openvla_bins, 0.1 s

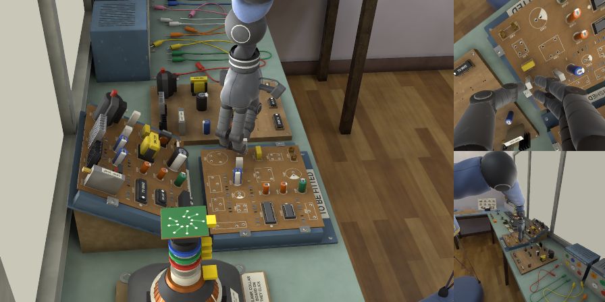R 29 -27 1227, -2 77 63, -47 55 -69, 16, tips 0 -20 176, 15 19 179, -15 19 178. Base. Camera 1591, 3 -77 -64

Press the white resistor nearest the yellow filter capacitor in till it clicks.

128 125 126 128 128 128 27 128 128 128 128 128 128 128 128 128 128 128 128
